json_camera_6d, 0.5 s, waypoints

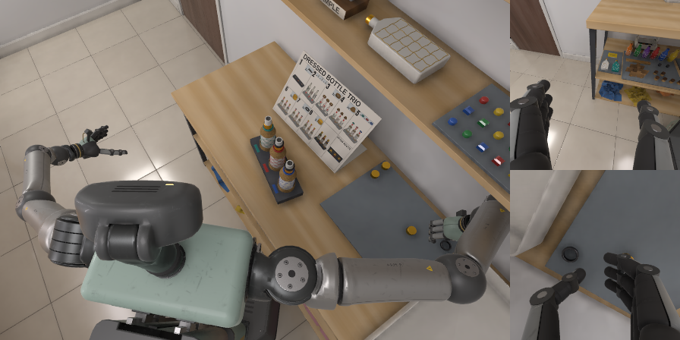R 650 230 1050, 2 40 92, -97 -22 12, 27, tips 0 -23 145, 23 22 147, 0 22 146, -23 22 147. L -629 -126 1342, 58 -31 75, 70 66 -27, 126, tips 0 76 145, 23 -74 146, 0 -73 147, -23 -74 147. Base. Camera 1155, -3 -43 -90
{"right": {"position": [0.650, 0.230, 1.050], "rotation": [-0.247, 0.891, -0.382, -0.969, -0.216, 0.121], "gripper": 0.027, "thumb": [0.000, -0.023, 0.145], "index": [0.023, 0.022, 0.147], "middle": [0.000, 0.022, 0.146], "ring": [-0.023, 0.022, 0.147]}, "left": {"position": [-0.629, -0.126, 1.342], "rotation": [0.413, -0.688, -0.597, 0.701, 0.658, -0.274], "gripper": 0.126, "thumb": [0.000, 0.076, 0.145], "index": [0.023, -0.074, 0.146], "middle": [0.000, -0.073, 0.147], "ring": [-0.023, -0.074, 0.147]}, "base": [0.000, 0.000, 0.000]}

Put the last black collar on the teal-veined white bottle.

{"right": {"position": [0.653, 0.232, 1.051], "rotation": [-0.238, 0.894, -0.381, -0.971, -0.207, 0.123], "gripper": 0.028, "thumb": [0.000, -0.024, 0.145], "index": [0.023, 0.022, 0.147], "middle": [0.000, 0.022, 0.146], "ring": [-0.023, 0.022, 0.147]}, "left": {"position": [-0.627, -0.126, 1.339], "rotation": [0.421, -0.687, -0.592, 0.702, 0.660, -0.267], "gripper": 0.126, "thumb": [0.000, 0.075, 0.145], "index": [0.023, -0.074, 0.147], "middle": [0.000, -0.073, 0.147], "ring": [-0.023, -0.074, 0.147]}, "base": [-0.008, -0.018, 0.031]}
